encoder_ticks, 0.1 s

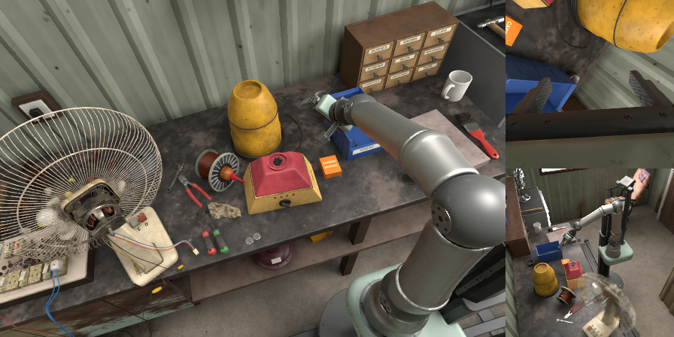R joints 91 -3 -3 119 32 21 18, 44 -518 275, 14 -72 -68, 62 -47 62, 110. Torso joints 441. Camera 332 111 975, -5 -59 -81, -96 26 -13
3079,2015,2008,3404,2411,2282,2250,110,441

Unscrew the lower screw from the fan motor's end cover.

3021,1999,2022,3424,2457,2222,2122,110,441
